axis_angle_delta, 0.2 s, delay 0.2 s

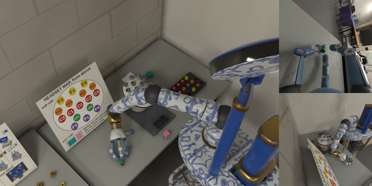R 328 409 772, -81 39 -44, 18 88 45, 27, tips 0 -21 147, 19 11 147, -18 11 146. Base. Camera -359 807 2331, 49 -37 -79, -61 -79 -1

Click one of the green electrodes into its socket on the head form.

position: -0.1 -0.1 -0.5; rotation: 0.84 0.48 0.27 0.2; gripper: 2.7; thumb: 0.0 0.0 0.0; index: 0.0 0.1 0.0; middle: 0.0 0.0 0.0
base: 0.0 0.0 0.0
